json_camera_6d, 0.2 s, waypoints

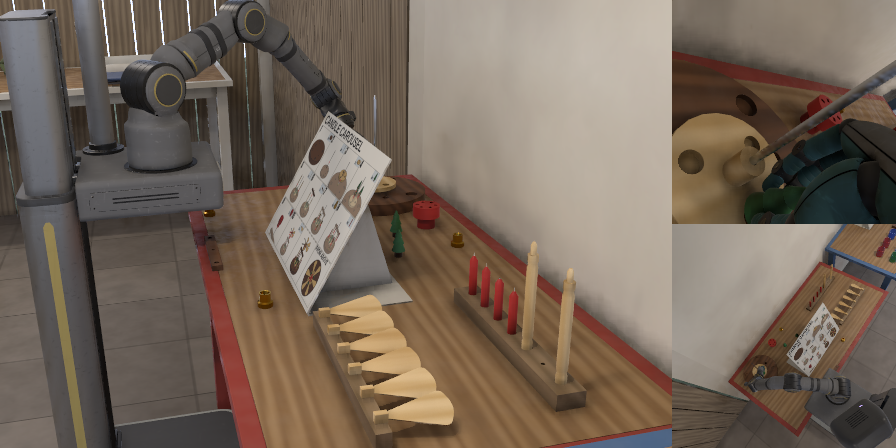R 65 -123 1895, 4 95 30, 69 18 -70, 14, tips 13 25 104, 20 52 105, 5 52 105. Base. Camera 594, -2 -94 -34
{"arm": {"position": [0.065, -0.123, 1.895], "rotation": [0.719, -0.235, 0.654, 0.693, 0.184, -0.697], "gripper": 0.014, "thumb": [0.013, 0.025, 0.104], "index": [0.020, 0.052, 0.105], "middle": [0.005, 0.052, 0.105]}, "base": [0.000, 0.000, 0.000]}

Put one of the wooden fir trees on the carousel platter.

{"arm": {"position": [0.065, -0.123, 1.895], "rotation": [0.719, -0.237, 0.653, 0.693, 0.184, -0.697], "gripper": 0.000, "thumb": [0.014, 0.028, 0.104], "index": [0.020, 0.051, 0.105], "middle": [0.005, 0.050, 0.105]}, "base": [0.000, 0.000, 0.000]}
